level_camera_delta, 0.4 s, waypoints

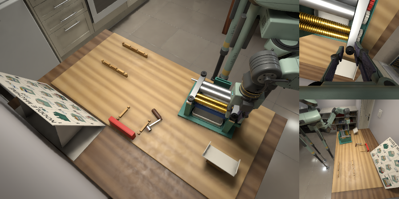R 286 637 349, 0 100 -1, 97 -1 -25, 30. Base. Camera 795, -3 83 55, 100 3 0

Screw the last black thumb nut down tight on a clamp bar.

R499499498500389501500 B500500500
